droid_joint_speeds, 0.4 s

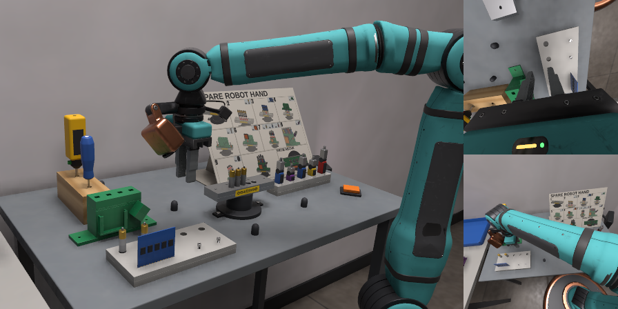R joints -57 -8 109 0 79 -39, 338 427 151, 0 -1 -100, -99 -11 0, 28. Camera -465 864 474, 79 -54 -29, -55 -83 7

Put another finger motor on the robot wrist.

[-0.26, 0.25, -0.11, 0.00, -0.14, 0.25, 0.75]
